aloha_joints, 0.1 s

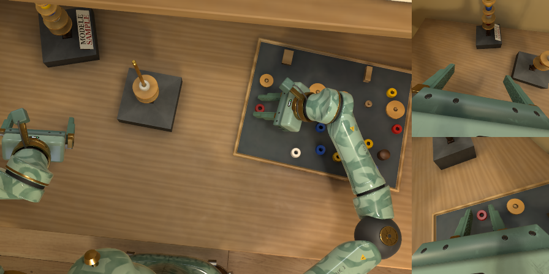R joints 92 55 -74 83 -84 76 -82, 632 -233 40, 14 69 -71, 98 -20 0, 36. L joints 149 54 -103 138 117 -117 118, 504 248 218, 64 24 -73, 8 -97 -24, 110. Torso joints 147. Base. Camera 323 -120 1154, 19 2 -98, 10 -100 0
[2.599, 0.950, -1.792, 2.408, 2.046, -2.040, 2.058, 1.00, 1.606, 0.952, -1.298, 1.443, -1.462, 1.333, -1.427, 0.33, 0.147, 0.000, 0.000, 0.000]

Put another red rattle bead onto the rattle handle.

[2.598, 0.949, -1.792, 2.408, 2.046, -2.040, 2.059, 1.00, 1.601, 0.948, -1.298, 1.440, -1.463, 1.328, -1.428, 0.33, 0.147, 0.000, 0.000, 0.000]
